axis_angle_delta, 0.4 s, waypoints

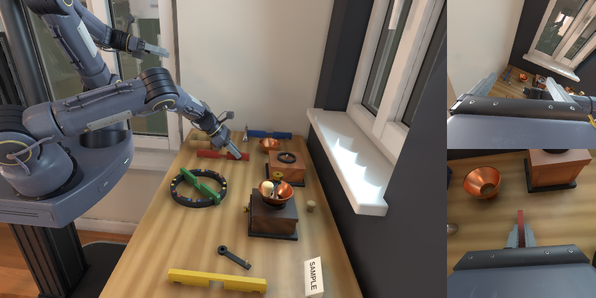R 555 228 26, 68 -1 -73, -1 -100 0, 11. L 251 343 376, 96 15 -24, 21 -95 24, 110. Base. Camera 584 -686 529, -8 88 -47, 99 11 3

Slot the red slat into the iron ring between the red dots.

right position: -3.4 -8.5 7.0; rotation: 0.00 -0.01 1.00 23.0; gripper: 0.0
left position: 0.0 0.0 0.0; rotation: 0.63 -0.77 0.03 0.1
base: 0.0 0.0 0.0
